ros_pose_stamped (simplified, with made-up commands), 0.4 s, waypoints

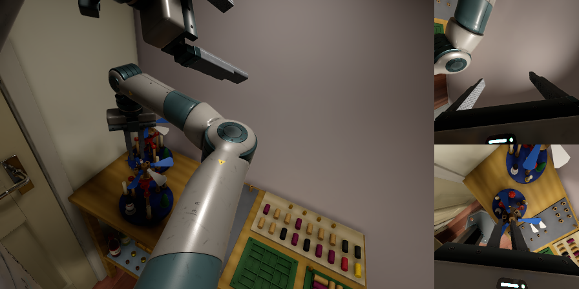R 493 239 1077, -1 -1 -100, 84 -54 0, 22. L 518 -38 1504, 87 -20 -44, 46 65 61, 128. Base. Camera 163 -259 1610, 66 40 -63, 60 -79 12
right_pose: {position: {x: 0.4926, y: 0.2385, z: 1.0766}, orientation: {x: 0.877, y: 0.480, z: -0.007, w: 0.004}}
right_gripper: {position: 0.0216}
left_pose: {position: {x: 0.5183, y: -0.0377, z: 1.5039}, orientation: {x: 0.398, y: 0.750, z: 0.138, w: 0.510}}
left_gripper: {position: 0.1280}
base: {forward: 0.0000, left: 0.0000, turn_left: 0.000}

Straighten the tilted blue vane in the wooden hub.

right_pose: {position: {x: 0.5060, y: 0.2662, z: 1.0788}, orientation: {x: 0.774, y: 0.633, z: 0.013, w: -0.001}}
left_pose: {position: {x: 0.5181, y: -0.0377, z: 1.5039}, orientation: {x: 0.398, y: 0.750, z: 0.138, w: 0.510}}
